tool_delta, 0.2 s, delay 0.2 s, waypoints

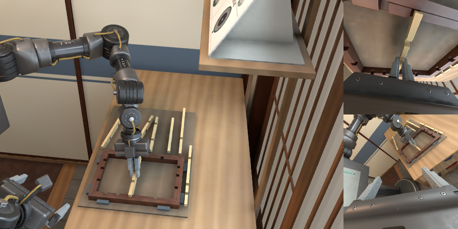R -272 691 553, 10 59 80, 84 38 -39, 110. L -94 970 873, 9 92 -39, 99 -14 -10, 9. Base. Camera 1804, 2 63 78, 100 -3 0

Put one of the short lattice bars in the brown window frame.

R500500500500500500500 L501496502500500500491 B500500500
